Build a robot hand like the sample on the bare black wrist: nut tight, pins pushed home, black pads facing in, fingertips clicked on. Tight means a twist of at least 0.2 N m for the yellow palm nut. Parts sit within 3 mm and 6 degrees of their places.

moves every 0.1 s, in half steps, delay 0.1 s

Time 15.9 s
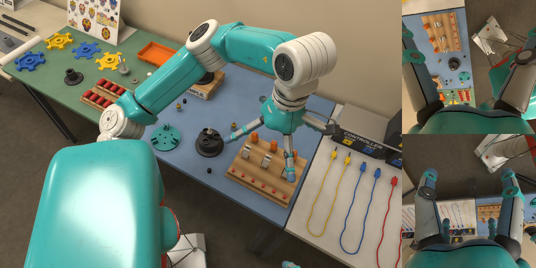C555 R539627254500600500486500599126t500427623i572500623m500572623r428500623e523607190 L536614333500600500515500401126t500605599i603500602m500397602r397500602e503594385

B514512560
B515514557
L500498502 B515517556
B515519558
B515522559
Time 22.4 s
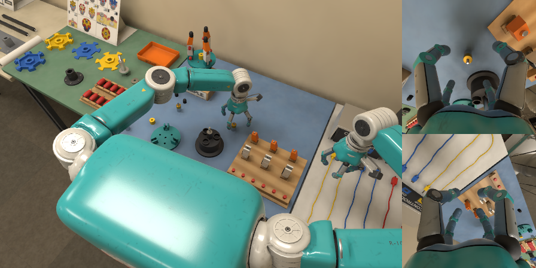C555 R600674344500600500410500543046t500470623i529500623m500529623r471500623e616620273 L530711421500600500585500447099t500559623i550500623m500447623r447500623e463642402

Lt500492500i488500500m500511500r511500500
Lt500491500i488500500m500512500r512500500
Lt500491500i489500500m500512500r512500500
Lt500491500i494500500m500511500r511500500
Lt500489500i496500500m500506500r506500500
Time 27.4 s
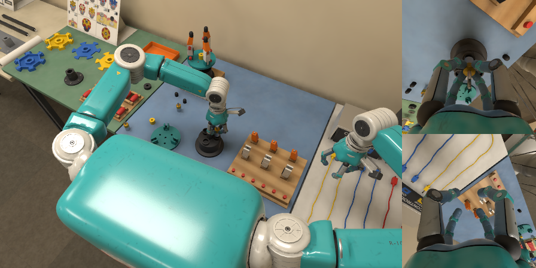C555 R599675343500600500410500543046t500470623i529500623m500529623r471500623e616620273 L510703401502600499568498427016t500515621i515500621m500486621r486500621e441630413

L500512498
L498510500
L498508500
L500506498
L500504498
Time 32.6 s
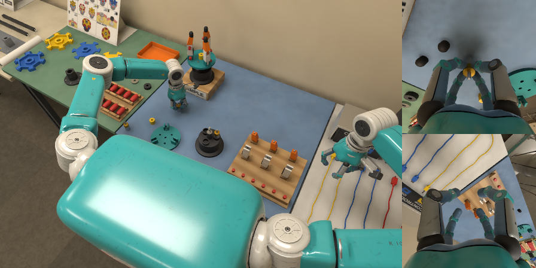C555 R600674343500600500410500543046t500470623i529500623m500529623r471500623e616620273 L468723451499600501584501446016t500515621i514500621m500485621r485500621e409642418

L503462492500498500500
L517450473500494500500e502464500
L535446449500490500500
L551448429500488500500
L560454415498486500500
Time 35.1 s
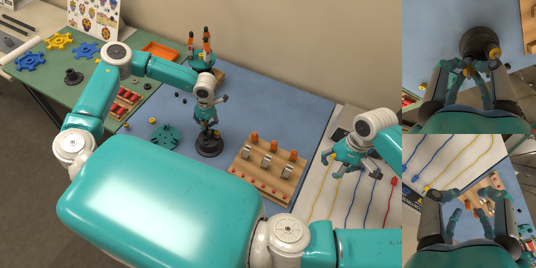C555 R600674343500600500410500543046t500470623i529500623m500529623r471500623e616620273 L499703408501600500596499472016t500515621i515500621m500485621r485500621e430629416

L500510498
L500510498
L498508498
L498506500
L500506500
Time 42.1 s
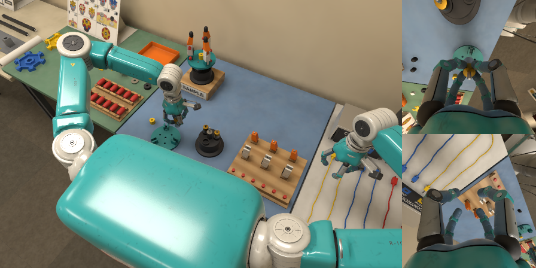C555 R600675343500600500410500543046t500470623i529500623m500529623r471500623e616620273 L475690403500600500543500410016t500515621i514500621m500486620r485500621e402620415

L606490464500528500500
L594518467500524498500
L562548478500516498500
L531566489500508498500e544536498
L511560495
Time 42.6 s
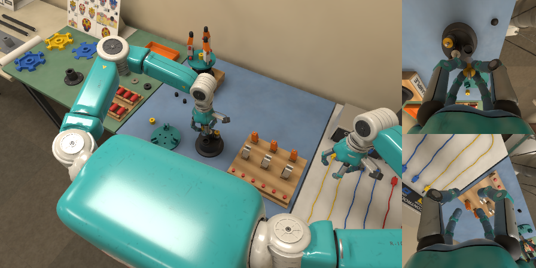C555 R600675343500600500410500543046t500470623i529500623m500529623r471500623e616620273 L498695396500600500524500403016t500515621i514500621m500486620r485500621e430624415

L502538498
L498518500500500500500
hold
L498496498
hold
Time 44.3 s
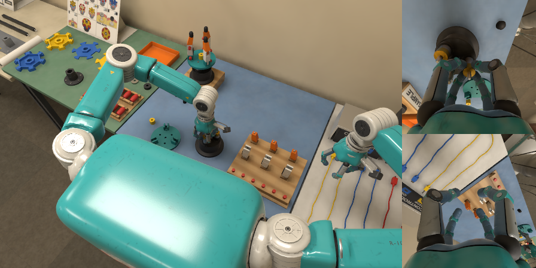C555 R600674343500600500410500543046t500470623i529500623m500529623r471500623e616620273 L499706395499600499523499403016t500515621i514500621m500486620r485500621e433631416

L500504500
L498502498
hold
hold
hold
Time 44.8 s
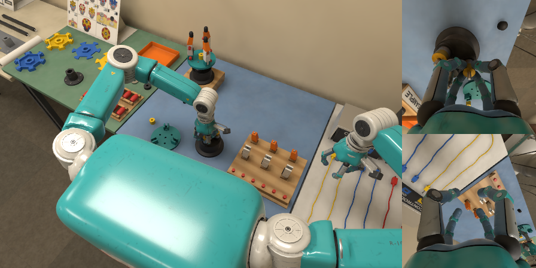C555 R600674343500600500410500543046t500470623i529500623m500529623r471500623e616620273 L499708395499600499523499403016t500515621i514500621m500486620r485500621e434632416

L500496498t500492496i488500494m500511495r512500494
Lt500500501i499500500m500501500r501500500
Lt500501500i501500500m500499500r499500500
L498494500t500503500i502500500m500498500r498500500
L498480500t500503499i503500499m500497499r497500499
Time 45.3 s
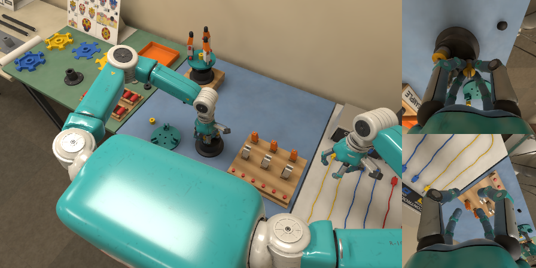C555 R600674343500600500410500543046t500470623i529500623m500529623r471500623e616620273 L499708395499600499523499403019t500516622i516500622m500484621r484500622e434632416

L500462498
L500440498r498500500
L496424500t500505501i506500501m500495501r494500501
L488416503500496500500t500512501i512500502m500488502r488500502
L473422507500490500500t500507501i507500502m500493502r493500502
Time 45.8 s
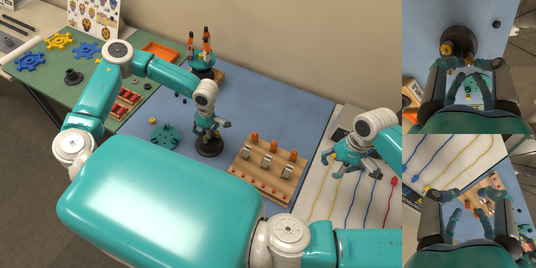C555 R600674343500600500410500543046t500470623i529500623m500529623r471500623e616620273 L499697395499600499523499403026t500520622i519500621m500481621r480500621e432626415

L442456519500482500500t500512501i513500501m500487502r487500501
L415494528500474500500t500504501i505500501m500494501r495500501
L402524533500468500500t500511500i512500500m500487500r488500500e405504503
L402540533502468500500t500503500i504500500m500496500r496500500e408508497
L404546533502468500500t500510500i511500500m500489500r489500500
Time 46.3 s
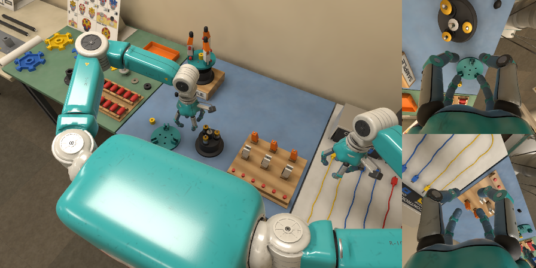C555 R599674343500600500410500543046t500470623i529500623m500529623r471500623e616620273 L482689401500600499542499409053t500534623i533500623m500467623r467500623e413620416

L404548533500468500500t500503500i504500500m500497500r496500500
L411552530500470500500t500511500i511500500m500489500r489500500
L421558527500474500500t500503500i503500500m500497500r497500500
L446564519502482500500t500510500i511500500m500489500r490500500
L469566509502492502500t500503500i504500500m500496500r496500500
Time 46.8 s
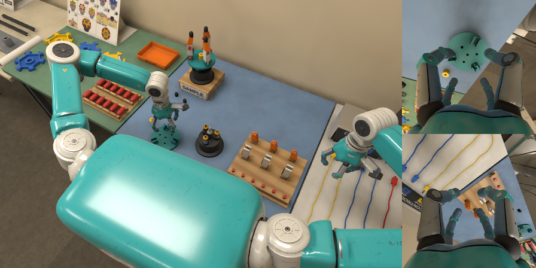C555 R599674343500600500410500543046t500470623i529500623m500529623r471500623e616620273 L459703410500600500564499423073t500544623i543500623m500457623r457500623e389626413

L488550503500496500500t500511500i511500500m500489500r489500500
L498532500t500514500i516500500m500483500r483500500e510514503
Re500500500 L500514498t500523499i521500500m500480500r480500500e508504503
Lt500526494i527500494m500473494r473500494
L500496500t500520493i521500493m500479493r479500493
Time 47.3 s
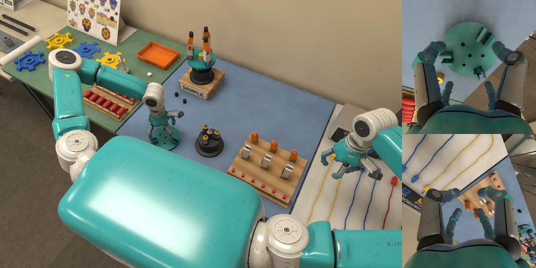C555 R600675343500600500410500543046t500470623i529500623m500529623r471500623e616621273 L453717411500600500569500428111t500562624i562500624m500438624r438500624e388632413

Lt500512495
Lt500504499
Lt500502499
Lt500501499i501500499
Lt500500499
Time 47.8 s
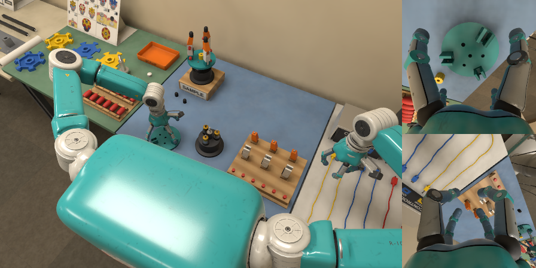C555 R600675343500600500410500543046t500470623i529500623m500529623r471500623e616620273 L453717412500600500569500428126t500583618i583500617m500417617r417500617e388632413

hold
L502502498
L507514495500500502500
L509530495
L504544496
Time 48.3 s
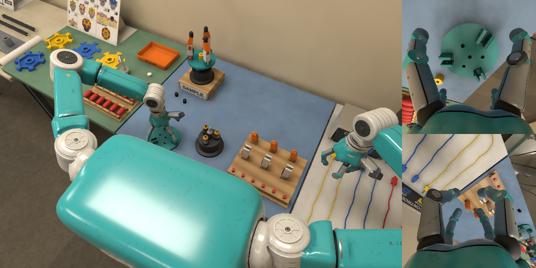C555 R599674343500600500410500543046t500470623i529500623m500529623r471500623e616620273 L454719411500600500569500427126t500583617i583500617m500417617r417500617e389633414

L500546498t500493505i492500505m500509505r509500505
L498534498t500489506i489500506m500512506r513500506
L500518498t500489505i489500505m500512505
Lt500490503i490500503m500510503r509500503
L498498500t500498501i494500503m500505503r504500503
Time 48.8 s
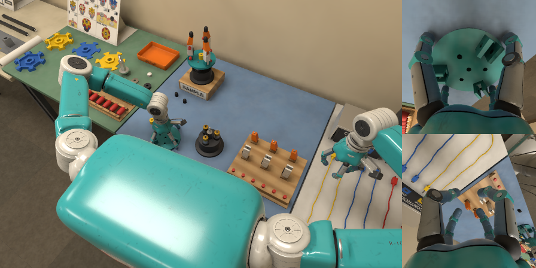C555 R600674343500600500410500543046t500470623i529500623m500529623r471500623e616620273 L455729411499600500569500427126t500574622i574500622m500427622r427500622e392640415

Lt500490504i481500506m500519506r519500506
Lt500480505i465500506m500536506r536500506
Lt500475504i458500504m500542504r542500503
Lt500476504i458500504m500542504r541500503
hold
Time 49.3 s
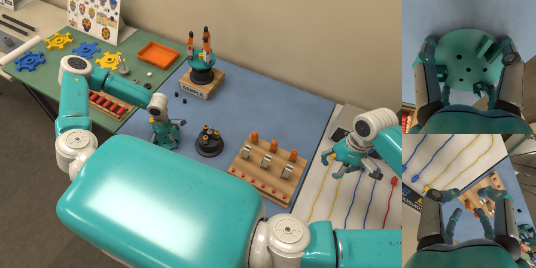C555 R600674343500600500410500543046t500470623i529500623m500529623r471500623e616620273 L455729411499600500569500427126t500569624i571500623m500430624r431500624e392640415

hold
L500482500
L504462500500504500500
L522436500500512500500
L542418500500520500500
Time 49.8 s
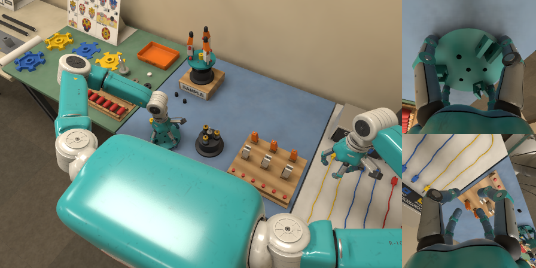C555 R600675344500600500410500543046t500470623i529500623m500529623r471500623e616620273 L455726411499600500568500427126t500569624i571500623m500430624r431500624e391638415

L562408502500530500500e543452508
L574408503500536500500e560450508
L580406504500540500500
L578408501500540500500
L574420501500536498500i457499504r539499503
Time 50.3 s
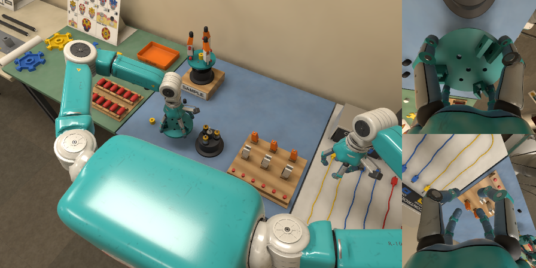C555 R600675343500600500410500543046t500470623i529500623m500529623r471500623e616620273 L472703412499600500545500410126t500569624i571500623m500430624r431500624e404626416

L562442500500530500500
L538478502500518500500
L516510502500508500500
L502514500i457499504r539499503
Li457499504r539499503
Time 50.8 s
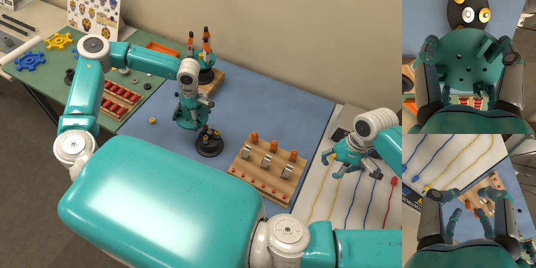C555 R600675343500600500410500543046t500470623i529500623m500529623r471500623e616620273 L486693412499600500523500403126t500569624i571500624m500430624r431500624e415623417

Li457499504r539499503
Li457499503m501542503r539499503
L498496498i457499503m501542503r539499503
Li457498503m501542503r539498503
Li457498503m501542503r539498503
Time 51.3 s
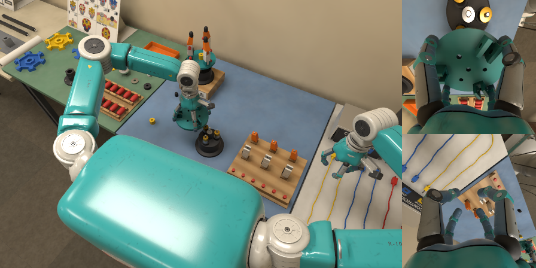C555 R600674343500600500410500543046t500470623i529500623m500529623r471500623e616620273 L485694412499600500523500403126t500569624i571500624m500430624r431500624e415624417

Li457498503m501542503r539498503
Li457498503m501542503r539498503
Li457498503m501542503r539498503
L502496498i457498503m501542503r539498503
L511496491i457498503m501542503r539498503
L522496484i457498503m501542503r539498503
L539496474i457498503m501542503r539498503
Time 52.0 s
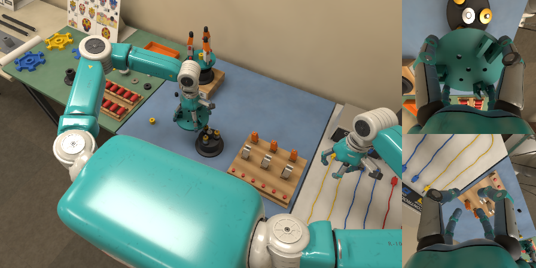C555 R600674343500600500410500543046t500470623i529500623m500529623r471500623e616620273 L486694412499600500523500403126t500569624i571500624m500430624r431500624e416624417

L551496467i457498503m501542503r539498503
L556496465502498498500i457498503m501542503r539498503
L551496467i457498503m501542503r538498503
L539496474i457498503m502542503r538498503
L524496482i457498503m502542503r538498503
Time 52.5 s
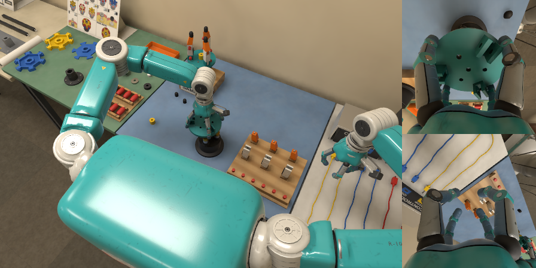C555 R600674343500600500410500543046t500470623i529500623m500529623r471500623e616620273 L499694404500600500524500403126t500569624i571500624m500430624r431500624e430625415

L511496491i457497503m502542503r538497503
Li457497503m502542503r538497503
Li457497503m502542503r538497503
Li457497503m502542503r538497503
Li457497503m502542503r538497503
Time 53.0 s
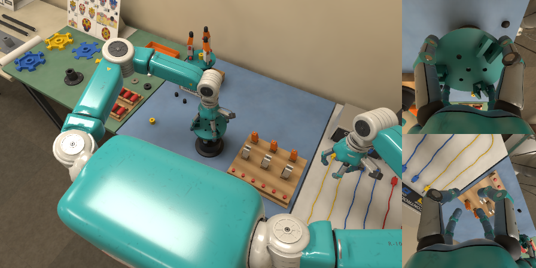C555 R600674343500600500410500543046t500470623i529500623m500529623r471500623e616620273 L503694402500600500524500403126t500569624i571500624m500430624r431500624e433625415

Li457497503m502542503r538497503
Li457497503m502542503r538497503
L498496500i457497503m502542503r538497503
Li457497503m502542503r538497503
L498496498i457497503m502542503r538497503
Li457497503m502543503r538497503
Li457497503m502543503r538497503
Li457497503m502543503r538497503
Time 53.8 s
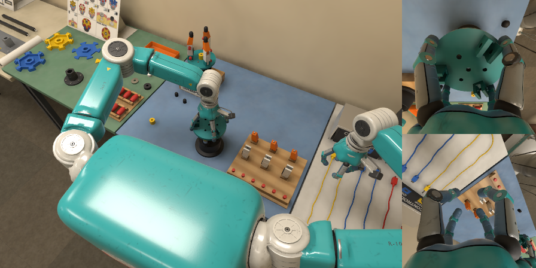C555 R600674343500600500410500543046t500470623i529500623m500529623r471500623e616620273 L503694402500600500524500403126t500569624i571500624m500430624r431500624e433625415

L500496498500502502500i457497503m502543503r538497503
L500498498i457497503m502543503r538496503
L500500498i457496503m502543503r538496503
L500504498i457496503m502543503r538496503
L498508498i457496503m502543503r538496503
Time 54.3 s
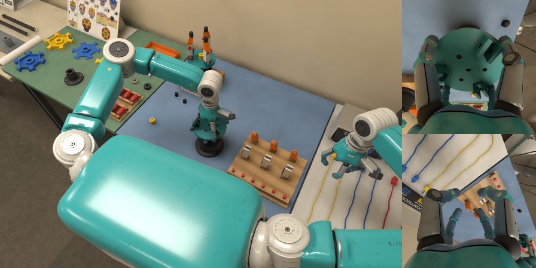C555 R600674343500600500410500543046t500470623i529500623m500529623r471500623e616620273 L503695402499600500523500403126t500569624i571500624m500430624r431500624e434626415

L498512500i457496503m502543503r538496503
L500516500i457496503m502543503r538496503
L500520498i457496503m502543503r538496503
L500520498i457496503m502543503r538496503
L498518498i457496503m502543503r538496503e504508500
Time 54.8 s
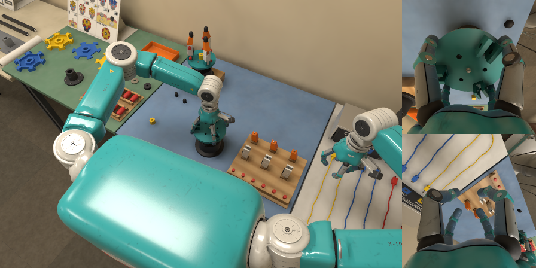C555 R600674343500600500410500543046t500470623i529500623m500529623r471500623e616620273 L503701401499600500523500403126t500569624i571500624m500430624r431500624e434629415

L498510500i457496503m503543503r537496503e502502500
L500502498i457496503m503543503r537496503e500500500
Li457496503m503543503r537496503e500500500
Lt501477504i457496503m503543503r537496503
Lt501477504i457496503m503543503r537496503
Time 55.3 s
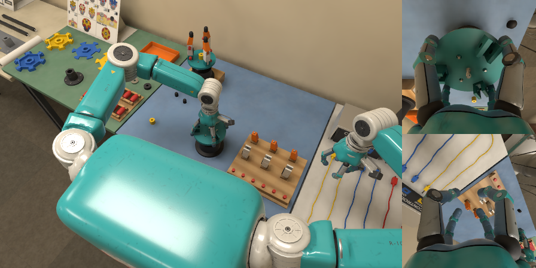C555 R600674343500600500410500543046t500470623i529500623m500529623r471500623e616620273 L503703402499600500523500403126t500569624i571500624m500430624r431500624e435630415

Lt501477504i456496503m503543503r537496503
Lt500488503i478498505m501522505r519498504
Lt500499500i500500501m500500501r500500501
Lt500501500i501500500m500499500r499500500
Lt500503500i502500499m500498499r498500499
Lt500504499i503500498m500498498r497500498
Lt500509495i507500495m500493495r492500495
L498486500t500508495i507500496m500493496r491500495
L498470500t500507495i507500496m500493496r492500495
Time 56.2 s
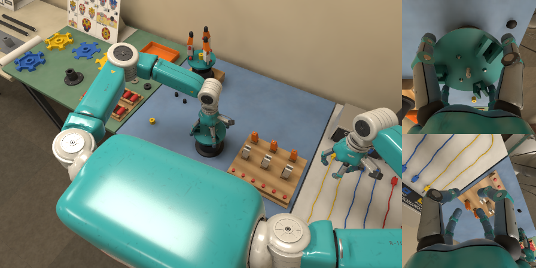C555 R600674343500600500410500543046t500470623i529500623m500529623r471500623e616620273 L503703401499600500523500403126t500575622i575500622m500425622r426500622e435630415

L494450501500496500500t500497501i498500501m500502501r501500501
L485430505500488500500
L462432516500474500500t500490504i491500504m500507504r507500504
L431450532500454500500t500495503i490500503m500509503r510500503
L407478545500438500500t500491502i491500502m500509502r511500502
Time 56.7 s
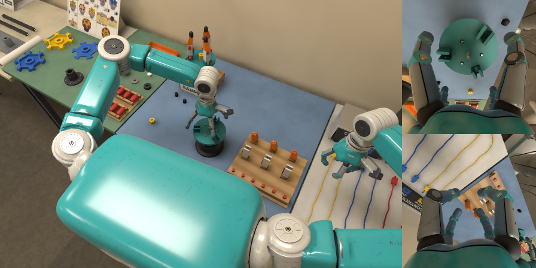C555 R600675343500600500410500543046t500470623i529500623m500529623r471500623e616620273 L499690403500600500533500406126t500575621i576500621m500424621r424500621e429622415

L399502551500430500500i488500501m500512501r512500501
L395514552498428500500t500494500i486500500m500513500r512500500e398496494
L395516552500426500500t500495500i487500500m500513500r512500500
L395516550500426500500t500491500i487500500m500512500r512500500
L395518550500428500500t500491500i487500500m500513500r512500500
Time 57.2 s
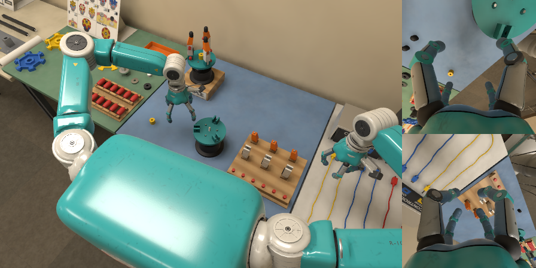C555 R600675343500600500410500543046t500470623i529500623m500529623r471500623e616620273 L472691418500600500583500445110t500565623i558500623m500442623r442500623e401620415

L397520552500428500500t500491500i487500500m500513500r512500500
L399526551500430502500t500492500i487500500m500512500r512500500
L411540544500438502500t500491500i488500500m500512500r512500500e444510477
L432558534502452500500t500491500i495500500m500505500r505500500e467516487
L456572520502470500500t500490500i495500500m500505500r505500500
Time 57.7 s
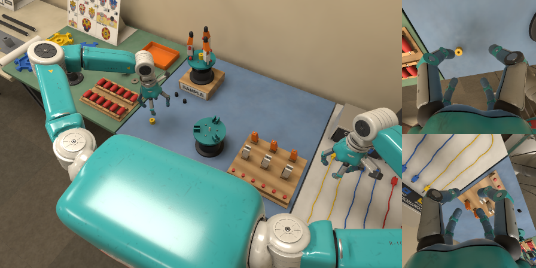C555 R600674343500600500410500543046t500470623i529500623m500529623r471500623e616620273 L446697430500600500600500502081t500552623i541500623m500458623r457500623e380622408

L479578510500486500500t500490500i496500500m500505500r505500500
L494568503500496500500t500492500i499500500m500502500r502500500
L498548500t500494499i489500498m500511498r511500498
L500524498t500497500i499500500m500502500r502500500
L500506498t500494499i493500499m500507499r508500498
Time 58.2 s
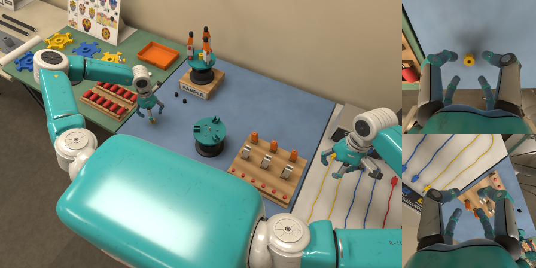C555 R600675343500600500410500543046t500470623i529500623m500529623r471500623e616620273 L438718434500600500598500522058t500538623i534500623m500466623r466500623e379630409

Lt500486497i484500495m500517495r517500495
Lt500498501i503500501m500497501r497500501
Lt500503501r493500502
hold
hold
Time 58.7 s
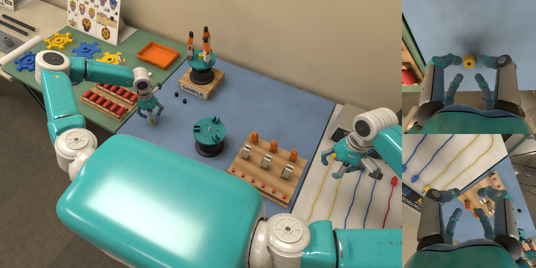C555 R600674343500600500410500543046t500470623i529500623m500529623r471500623e616620273 L438719434500600500598500522046t500531623i528500622m500472622r472500622e379631410

Lm500498500
hold
L498506498
L497522494
L497530492t500492500i491500500m500509500r509500500
L498530496t500488500i488500500m500512500r512500500
